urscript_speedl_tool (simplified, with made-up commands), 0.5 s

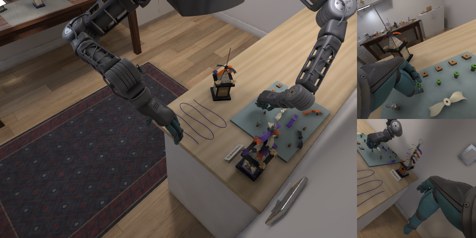R -42 597 428, 0 100 -1, 90 0 -43, 96, tips 15 -12 123, 21 106 124, 4 106 125, -13 107 122. L 401 753 665, 18 97 18, 70 0 -71, 7, tips 15 -34 124, 24 -57 126, 6 -55 126, -10 -40 64. Base. Camera 1612, 1 79 62, 100 -1 0

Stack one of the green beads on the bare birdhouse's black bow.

right: speedl(in_tool([0.000, 0.000, 0.000, 0.00, 0.00, 0.00]), a=5)
right: rq_move(0)
right: set_thumb([0.000, 0.000, 0.000])
right: set_index([0.000, 0.000, 0.000])
right: set_middle([0.000, 0.000, 0.000])
right: set_ring([0.000, 0.000, 0.000])
left: speedl(in_tool([0.003, -0.134, -0.202, 0.04, 0.01, -0.22]), a=5)
left: rq_move(255)
left: set_thumb([0.000, 0.000, 0.000])
left: set_index([0.000, 0.000, 0.000])
left: set_middle([0.000, 0.000, 0.000])
left: set_ring([0.000, 0.000, 0.000])
set_base([0.000, 0.000, 0.000])
